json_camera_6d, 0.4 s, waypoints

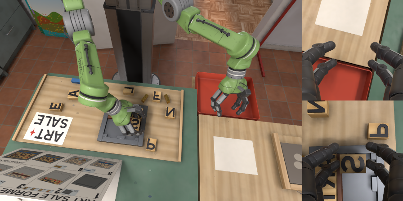R -53 94 713, 47 46 75, -12 88 -46, 45, tips 18 -30 147, 18 31 146, -18 31 146, -18 -31 147. L 303 39 704, 3 85 53, -99 8 -8, 60, tips 18 38 147, 18 -38 146, -18 -38 147, -18 38 147. Base. Camera 751, 3 -47 -88
{"right": {"position": [-0.053, 0.094, 0.713], "rotation": [0.874, -0.130, -0.468, -0.117, 0.879, -0.463], "gripper": 0.045, "thumb": [0.018, -0.030, 0.147], "index": [0.018, 0.031, 0.146], "middle": [-0.018, 0.031, 0.146], "ring": [-0.018, -0.031, 0.147]}, "left": {"position": [0.303, 0.039, 0.704], "rotation": [0.113, 0.526, -0.843, -0.993, 0.085, -0.081], "gripper": 0.060, "thumb": [0.018, 0.038, 0.147], "index": [0.018, -0.038, 0.146], "middle": [-0.018, -0.038, 0.147], "ring": [-0.018, 0.038, 0.147]}, "base": [0.000, 0.000, 0.000]}

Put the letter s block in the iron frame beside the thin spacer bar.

{"right": {"position": [-0.056, 0.114, 0.731], "rotation": [0.858, -0.029, -0.513, -0.119, 0.960, -0.253], "gripper": 0.045, "thumb": [0.018, -0.030, 0.147], "index": [0.018, 0.031, 0.146], "middle": [-0.018, 0.024, 0.145], "ring": [-0.018, -0.024, 0.146]}, "left": {"position": [0.303, 0.039, 0.704], "rotation": [0.106, 0.526, -0.844, -0.994, 0.077, -0.076], "gripper": 0.060, "thumb": [0.018, 0.038, 0.147], "index": [0.018, -0.038, 0.146], "middle": [-0.018, -0.038, 0.147], "ring": [-0.018, 0.038, 0.147]}, "base": [0.000, 0.000, 0.000]}
